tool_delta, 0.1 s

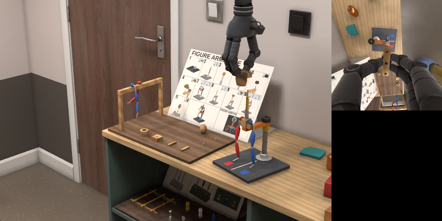R 238 486 1652, 1 100 -1, -82 0 -57, 13, tips 0 -19 176, 15 16 178, -15 16 178. Base. Camera 825, 0 35 94, 100 1 0

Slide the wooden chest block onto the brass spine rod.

R524501501500500500488t500514494i500487495m500487495 B500500500
